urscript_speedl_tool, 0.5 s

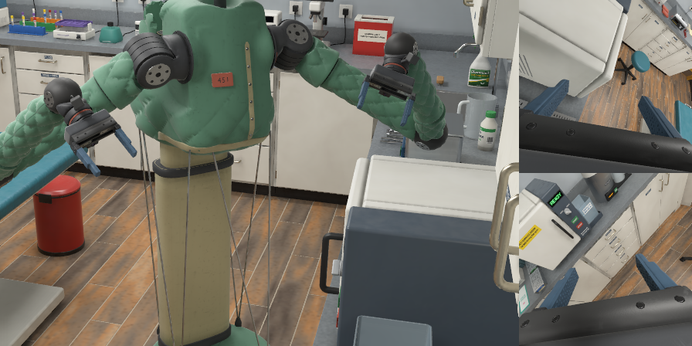R -317 628 1566, 64 58 -50, -72 23 -66, 91. L 332 571 1806, -29 64 -71, -94 -33 9, 110. Camera 1013, 1 38 92, 100 -3 0

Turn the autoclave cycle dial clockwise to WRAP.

speedl(in_tool([0.022, -0.027, 0.231, 0.18, 0.36, -0.56]), a=5) # right
rq_move(69) # right
speedl(in_tool([0.000, -0.001, 0.000, 0.00, 0.00, 0.00]), a=5) # left
rq_move(0) # left
